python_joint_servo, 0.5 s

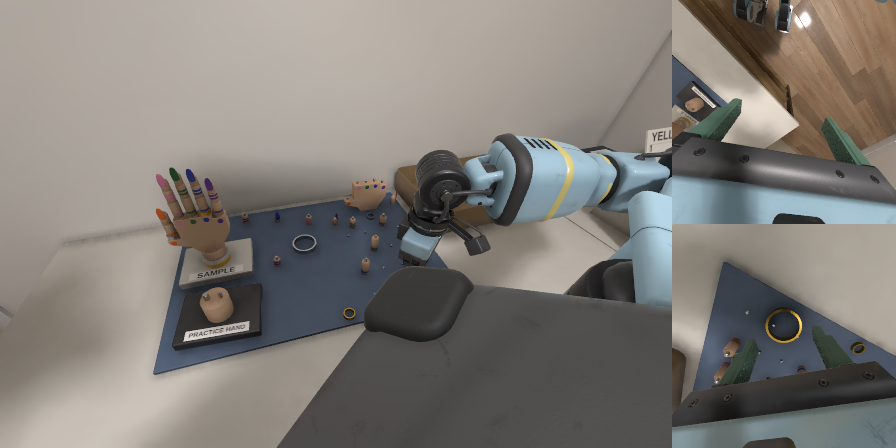R joints 122 109 -99 140 -96 86 -152, 269 -442 67, 0 0 -100, -6 100 0, 74. L joints 142 40 -62 119 130 -115 93, 322 174 366, 0 0 -100, 0 100 0, 110. Torso joints 376. Base. Head -52 40. Camera 177 -67 487, 47 -61 -64, -79 -61 0
right.servo_j([2.126, 1.898, -1.732, 2.438, -1.669, 1.499, -2.657])
right.gripper.move(0.074)
left.servo_j([2.483, 0.693, -1.076, 2.081, 2.268, -2.010, 1.631])
left.gripper.move(0.110)
torso.move(0.376)
base.move(0.000, 0.000, 0.000)
head.move(-0.916, 0.700)

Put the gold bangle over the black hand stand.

right.servo_j([2.041, 1.866, -1.830, 2.415, -1.789, 1.370, -2.636])
